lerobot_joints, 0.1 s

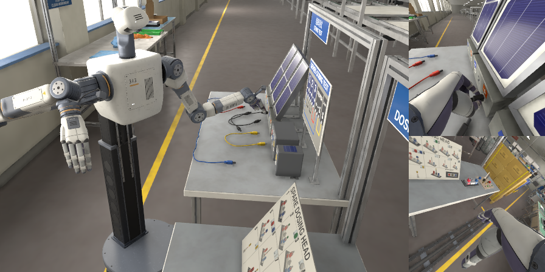R joints 107 104 -83 139 73 -89 57, 360 -424 326, 0 0 -100, 91 -42 0, 96, tips 15 -12 123, 21 106 124, 4 106 125, -13 107 122, -28 104 102. L joints -2 29 63 79 -11 -59 84, 240 850 56, 47 39 -79, 64 -77 -1, 1, tips 11 -38 122, 15 -62 127, 7 -45 63, -10 -43 56, -22 -42 51. Torso joints 780. Base. Camera 1236 -849 863, -59 67 -45, 75 66 0
{"right_j1.pos": 107.2, "right_j2.pos": 103.8, "right_j3.pos": -83.2, "right_j4.pos": 138.8, "right_j5.pos": 73.4, "right_j6.pos": -89.1, "right_j7.pos": 57.1, "right_grip.pos": 100, "right_thumb_x.pos": 14.9, "right_thumb_y.pos": -12.0, "right_thumb_z.pos": 123.1, "right_index_x.pos": 21.1, "right_index_y.pos": 105.7, "right_index_z.pos": 124.2, "right_middle_x.pos": 4.0, "right_middle_y.pos": 106.3, "right_middle_z.pos": 125.3, "right_ring_x.pos": -12.5, "right_ring_y.pos": 106.7, "right_ring_z.pos": 121.6, "right_little_x.pos": -28.1, "right_little_y.pos": 104.4, "right_little_z.pos": 102.2, "left_j1.pos": -2.2, "left_j2.pos": 28.8, "left_j3.pos": 63.4, "left_j4.pos": 79.0, "left_j5.pos": -10.7, "left_j6.pos": -59.1, "left_j7.pos": 83.9, "left_grip.pos": 1, "left_thumb_x.pos": 10.7, "left_thumb_y.pos": -37.9, "left_thumb_z.pos": 122.5, "left_index_x.pos": 15.1, "left_index_y.pos": -61.7, "left_index_z.pos": 126.9, "left_middle_x.pos": 6.6, "left_middle_y.pos": -45.1, "left_middle_z.pos": 63.0, "left_ring_x.pos": -10.4, "left_ring_y.pos": -43.3, "left_ring_z.pos": 56.0, "left_little_x.pos": -21.9, "left_little_y.pos": -41.7, "left_little_z.pos": 50.6, "t1.pos": 779.9, "forward.pos": 0.0, "left.pos": 0.0, "turn_left.pos": 0.0}

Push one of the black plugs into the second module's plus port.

{"right_j1.pos": 107.1, "right_j2.pos": 103.3, "right_j3.pos": -83.3, "right_j4.pos": 138.6, "right_j5.pos": 73.3, "right_j6.pos": -89.2, "right_j7.pos": 57.3, "right_grip.pos": 100, "right_thumb_x.pos": 14.9, "right_thumb_y.pos": -12.0, "right_thumb_z.pos": 123.1, "right_index_x.pos": 21.1, "right_index_y.pos": 105.6, "right_index_z.pos": 124.3, "right_middle_x.pos": 3.9, "right_middle_y.pos": 106.3, "right_middle_z.pos": 125.3, "right_ring_x.pos": -12.6, "right_ring_y.pos": 106.7, "right_ring_z.pos": 121.6, "right_little_x.pos": -28.1, "right_little_y.pos": 104.4, "right_little_z.pos": 102.2, "left_j1.pos": -2.8, "left_j2.pos": 28.6, "left_j3.pos": 63.8, "left_j4.pos": 79.5, "left_j5.pos": -9.4, "left_j6.pos": -58.6, "left_j7.pos": 83.2, "left_grip.pos": 0, "left_thumb_x.pos": 18.6, "left_thumb_y.pos": -64.3, "left_thumb_z.pos": 110.4, "left_index_x.pos": 22.0, "left_index_y.pos": -24.7, "left_index_z.pos": 109.0, "left_middle_x.pos": 6.5, "left_middle_y.pos": -45.1, "left_middle_z.pos": 62.9, "left_ring_x.pos": -10.6, "left_ring_y.pos": -43.6, "left_ring_z.pos": 56.0, "left_little_x.pos": -21.5, "left_little_y.pos": -41.7, "left_little_z.pos": 50.5, "t1.pos": 779.8, "forward.pos": 0.0, "left.pos": 0.0, "turn_left.pos": 0.0}
